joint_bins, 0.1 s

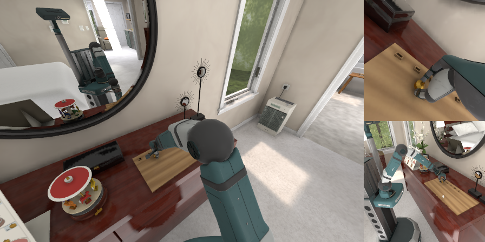R joints -33 31 106 6 0, 548 334 23, 0 0 -100, 84 54 0, 10, tips 15 28 124, 16 64 125, 6 43 71. Torso joints 489. Base. Camera 27 173 675, 80 0 -60, 0 -100 0

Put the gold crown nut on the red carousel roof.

128 128 128 128 128 0 128 128 128 128 128 128 128 128 127 128 128 128 128
